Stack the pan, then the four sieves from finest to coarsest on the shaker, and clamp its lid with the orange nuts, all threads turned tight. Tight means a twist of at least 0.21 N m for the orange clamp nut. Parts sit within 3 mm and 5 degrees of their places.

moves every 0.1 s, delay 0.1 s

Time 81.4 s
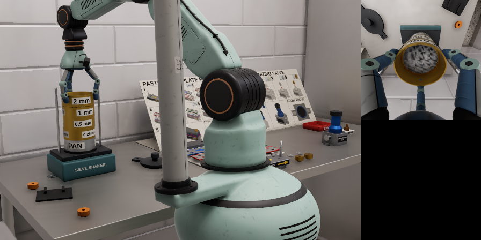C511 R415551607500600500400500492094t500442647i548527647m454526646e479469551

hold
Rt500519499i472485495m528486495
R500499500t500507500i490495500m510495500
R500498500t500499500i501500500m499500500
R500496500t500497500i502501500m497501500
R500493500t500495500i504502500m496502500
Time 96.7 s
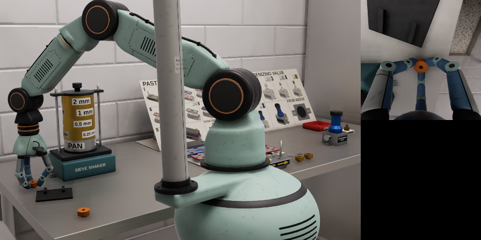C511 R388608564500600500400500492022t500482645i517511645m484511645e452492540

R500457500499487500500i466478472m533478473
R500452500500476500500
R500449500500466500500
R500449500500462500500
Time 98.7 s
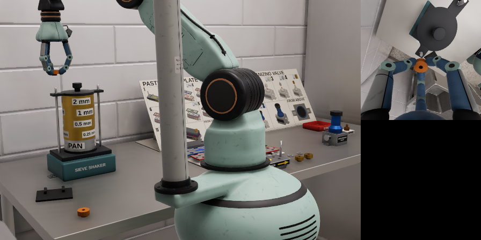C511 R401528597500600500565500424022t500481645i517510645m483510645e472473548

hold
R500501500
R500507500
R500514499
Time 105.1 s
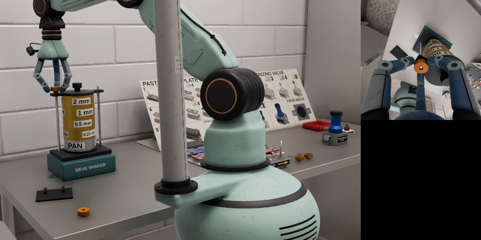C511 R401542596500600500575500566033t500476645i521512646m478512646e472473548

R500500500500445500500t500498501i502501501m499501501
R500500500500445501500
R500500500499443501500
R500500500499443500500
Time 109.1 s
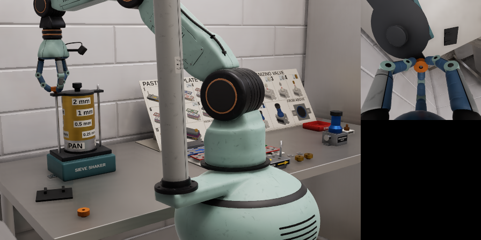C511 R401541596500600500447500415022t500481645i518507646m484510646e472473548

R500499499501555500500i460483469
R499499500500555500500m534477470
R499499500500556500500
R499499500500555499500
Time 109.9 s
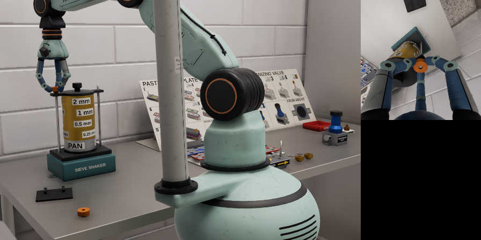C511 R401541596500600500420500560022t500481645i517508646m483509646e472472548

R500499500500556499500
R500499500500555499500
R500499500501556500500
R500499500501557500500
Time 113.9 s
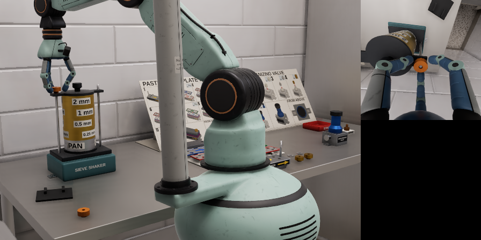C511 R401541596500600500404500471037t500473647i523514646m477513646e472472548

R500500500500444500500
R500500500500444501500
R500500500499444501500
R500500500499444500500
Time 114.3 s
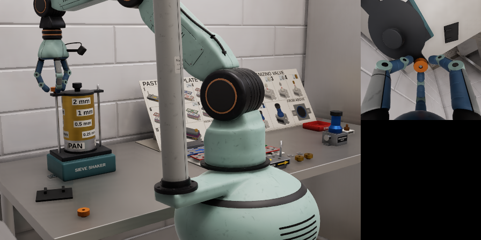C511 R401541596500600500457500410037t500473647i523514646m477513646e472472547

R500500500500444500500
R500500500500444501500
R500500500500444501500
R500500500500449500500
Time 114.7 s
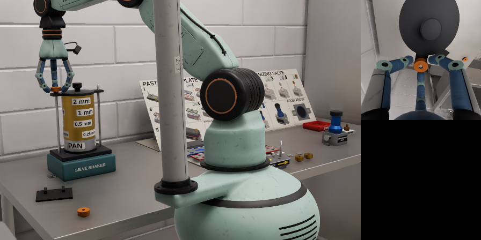C511 R401541596500600500539500408037t500473647i523514646m477513646e472472548

R500500500500467500500
hold
hold
hold
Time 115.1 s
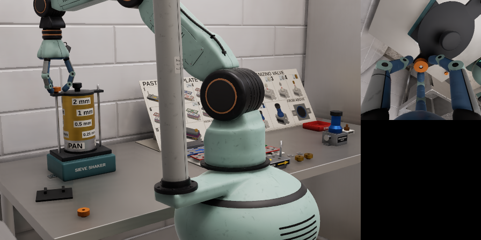C511 R401541596500600500571500430037t500473647i523514646m477513646e472472547

R500500500500502500500t500505500i496498500m504498500
R500500500500503500500
R500500500500503500500t500505500i496498500m504498500
R500500500500503500500t500505500i496497500m504498500
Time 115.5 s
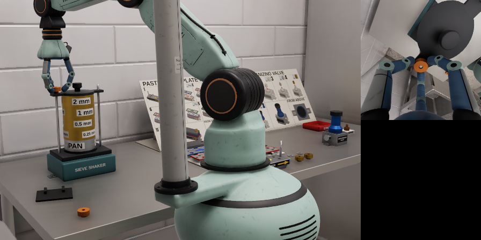C511 R401541596500600500569500428030t500478647i520512646m480512646e472472547

R500500500500504500500i496497500m504498500
R500500500500507500500t500505498i494496497m506496497
R501500500500525500500t500515492i481489489m519488489
R501500500500545499500t500524486i471484480m529483479
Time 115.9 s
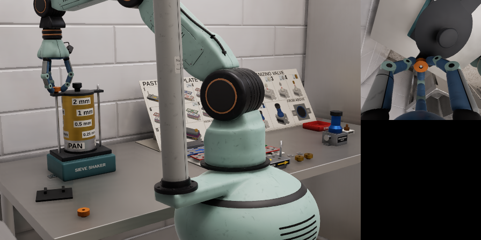C511 R401541596500600500561500421025t500480647i518510646m482511647e472472547

R501499500500554499500t500523487i473485481m527484481
R501499500501556499500t500527484i468483476m532482476
R501499500501555500500t500529481i465481471m534480472
R501499499500555500500t500530481i464480470m536480471
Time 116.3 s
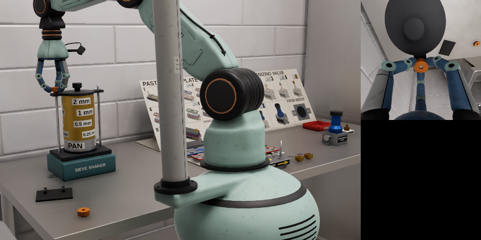C511 R401542596500600500486500401023t500481646i517510646m483509645e472473548

R501498499500556500500
R500498499500555499500i465479470
R500498499500555499500
R500498499501555500500
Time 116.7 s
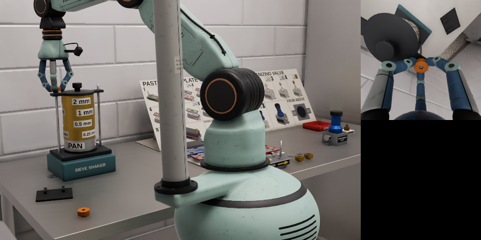C511 R401542596500600500418500443022t500481645i517510645m483509645e472473548

R500498499501557500500
R500498499500556500500
R500498499500555499500
R500498499500555499500
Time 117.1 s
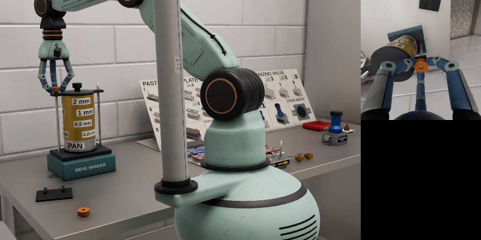C511 R401542596500600500403500524022t500481645i517510645m483509645e473472548

R500498499501555500500
R500498499501555500500
R500498499500556500500
R499498500500556500500
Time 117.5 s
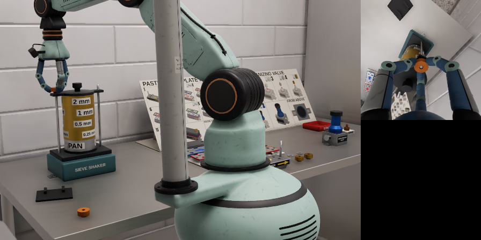C511 R401542596500600500452500588022t500481645i517510645m483509645e473472547

R499498500500555499500
R499498500500556499500
R500498500501556500500
R500498500501556500500
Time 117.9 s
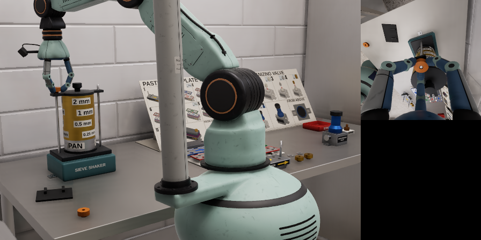C511 R401542596500600500533500595022t500481645i517510645m483509645e472473548

R500498500500555500500
R500498500500556499500
R500498500500556499500
R500498500501557499500
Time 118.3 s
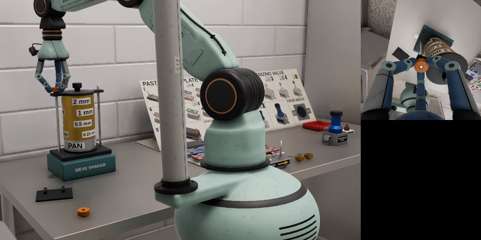C511 R401542596500600500591500541022t500482645i517510645m483509645e472472547

R501498501501557500500
R501498500501552500500
R501498500500532500500
hold
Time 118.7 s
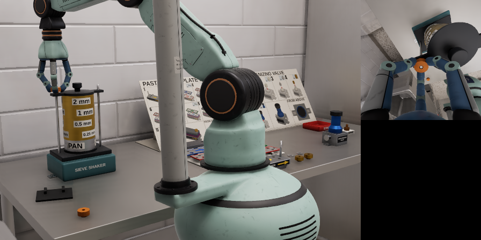C511 R401542596500600500594500465022t500481645i517510645m483509645e473472547

R501497500500502500500t500525486i469482477m531484478
Rt500522488i472484480m528486481
Rt500525485i468482476m532484477
Rt500521489i473485482m526486483
R501498500500498500500t500507497i490494496m510495496
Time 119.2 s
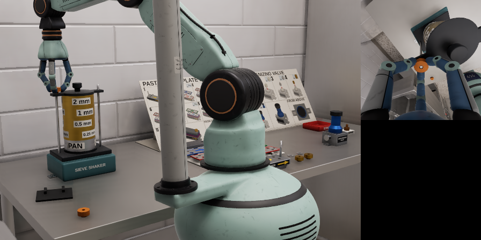C511 R401542596500600500592500461023t500481646i517510646m483509645e472472547

R501498500500497500500t500499500i501500500m499500500
R501498500500497500500t500497500i503501500m498502500
R500499500500493500500t500496499i504502499m497502499
R500499500499475500500
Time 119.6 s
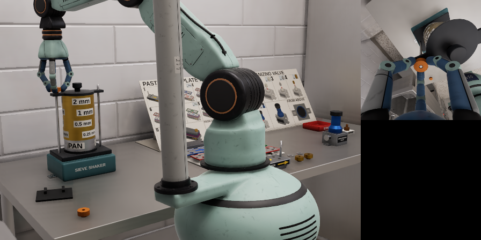C511 R401542596500600500593500464028t500478646i519511646m481510646e473472547

R500500500499455500500i502501500
R500501500500445500500t500498501i501501501m498501501
R500501500500443501500i501501501m498501501
R500500500499444501500t500498501m498501501
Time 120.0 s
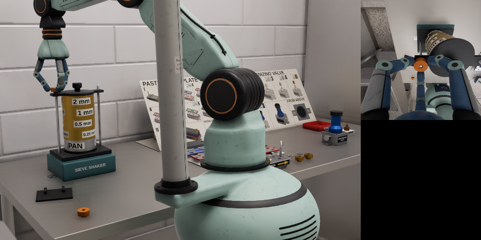C511 R401541596500600500598500519033t500475645i522512646m479512646e472472547

R500500500499444500500i501501500m499501500
R500500500500444500500m499501500
R499500500500444501500
R500499500499445501500
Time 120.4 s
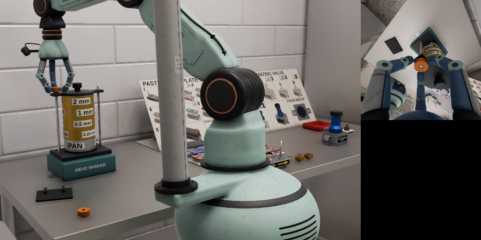C511 R401542596500600500551500586037t500474646i523513646m477513646e472472547

R500500500499445500500
R500500500500444500500
R500500500500443500500
R500500500499443501500
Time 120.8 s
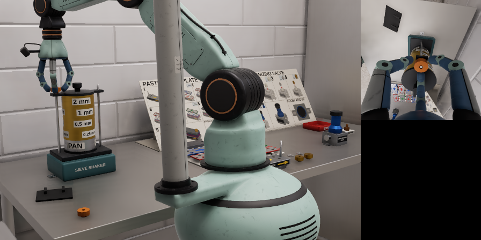C511 R401541596500600500472500596037t500474646i523513646m477513646e472472547

R500500500499444501500
R500500501500444500500
R500500500500445500500
R500500500499444500500
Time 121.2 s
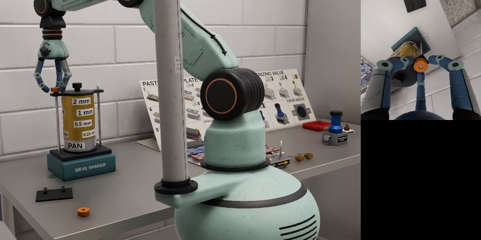C511 R401541596500600500409500543037t500474646i523513646m477513646e472472547

R500500500499444501500
R500500500500443501500
R500499500500445500500
R500500500500445500500
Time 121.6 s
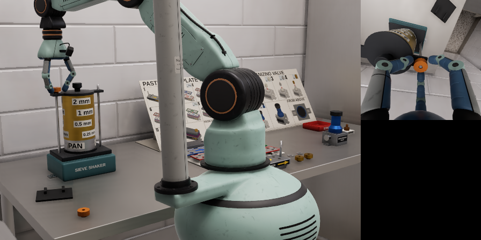C511 R401541596500600500408499461037t500474646i523513646m477513646e472472548

R500500500500443501500
R500500500500444501500
R500500500500444500500
R500500500499444500500
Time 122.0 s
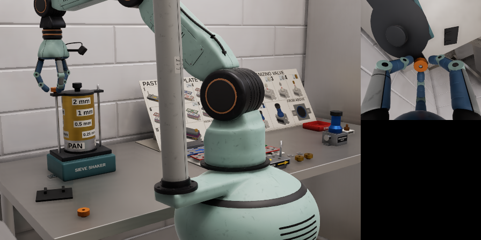C511 R401541596499600500466500406037t500474646i523513646m477513646e473472547

R500500500499444500500
R500500500500444501500
R500500500500448501500
R500500500500468500500
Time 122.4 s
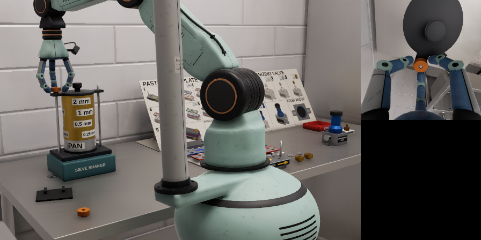C511 R401542596500600500548500412037t500474646i523513646m477513646e472472548

R500500500
hold
R500500500500500500500
R500500500
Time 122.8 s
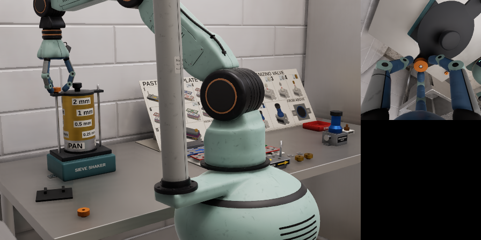C511 R401541596500600500571500430037t500474646i523513646m477513646e472472547

Rt500504500i496498500m504498500
R500500500500502500500
R500500500500503500500t500505500i496498500m504498500
R500500500500503500500t500505500i496498500m504498500
R500500500500504500500t500502500i496498500m504498500
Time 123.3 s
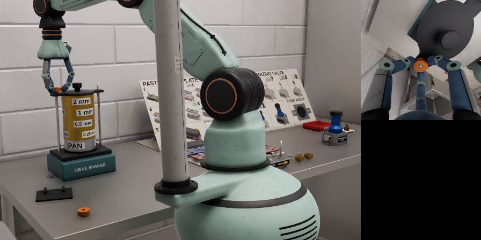C511 R401541596500600500570500428030t500477646i520512646m480512646e472473548

R500500500500504500500t500505498i494496498m505497498
R500500500500507500500t500514494i483490491m516490491
R500500500500525500500t500522488i474485482m525485483
R500500500500544500500i473485482m525485483
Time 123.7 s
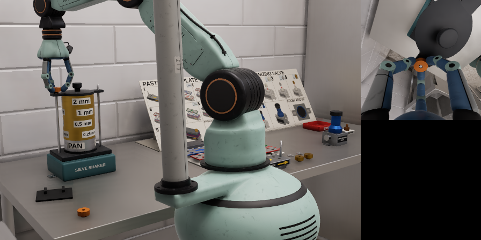C511 R401541596500600500564500423025t500479646i519510647m483510646e472473548

R500499500501553500500
R500499500501556499500t500523487i471484480m526483481
R500499500500556499500t500526485i468482476m529480477
R500499500500555500500t500528482i465480472m532479473
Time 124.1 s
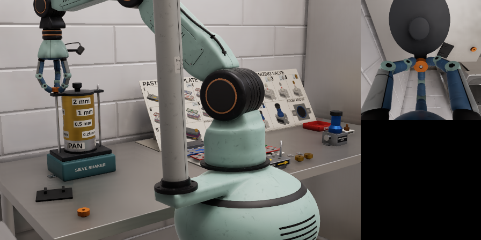C511 R401542596500600500496500400023t500481646i518510646m484511645e472472548

R500499500501556500500t500530481i464479470m533478471
R500499500501556500500
R500499500500556500500m532477472
R500499500500556500500
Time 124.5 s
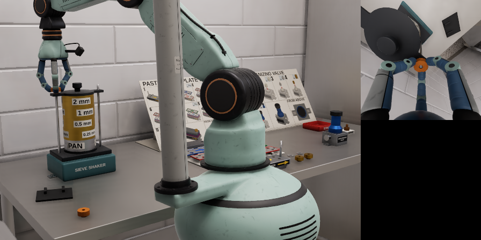C511 R401542596500600500424500435022t500481645i517510646m485511645e472472547

R500499500500556499500
R500499499500556499500
R500499499500556500500
R500499499501556500500
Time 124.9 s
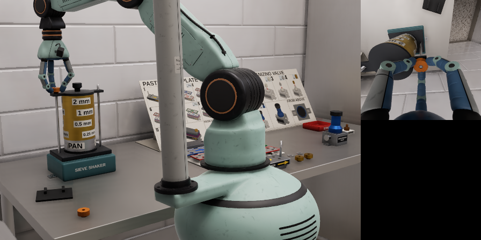C511 R401542596500600500401500513022t500481646i517510645m485511645e472473548

R500499499501556500500
R500500499500555500500
R500500500500556500500
R499500500500555499500
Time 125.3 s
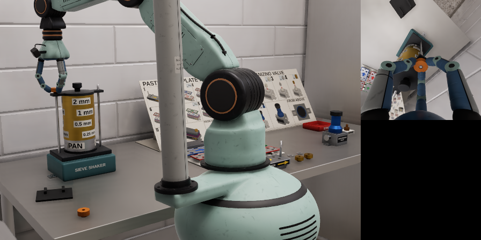C511 R401542596499600500443500582022t500481645i517510645m485511645e473472547

R499500499500555499500m531476472
R499500499500556500500
R499500500501556500500
R499500500501555499500
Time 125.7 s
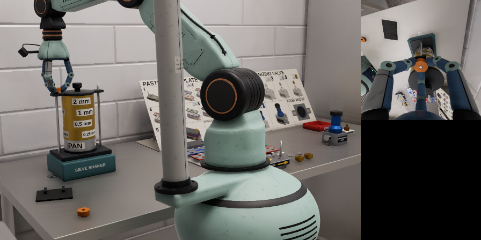C511 R401542596500600500523500597022t500481646i517511645m485510645e472472548

R499500500500555499500
R499500500500557500500
R499500500501556500500
R499500500501556499500
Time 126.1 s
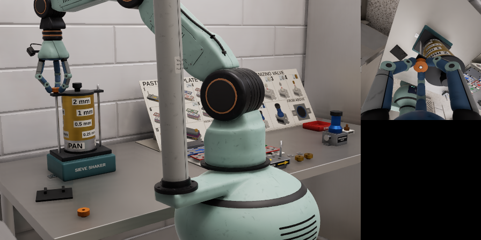C511 R401542596500600500587500550022t500481645i516511645m484510645e472473548

R499500500500555499500
R499500500500553500500
R499500500501533500500
R499500500500512500500
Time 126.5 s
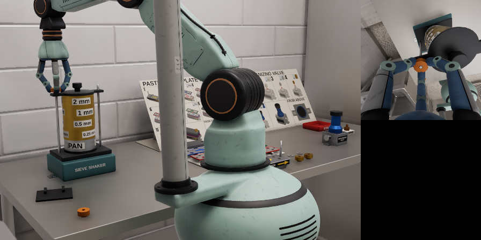C511 R401542596500600500596500471022t500481645i517511645m485510645e472472548

hold
R499500500500500500500
hold
Rt500523487i472482480m526482481
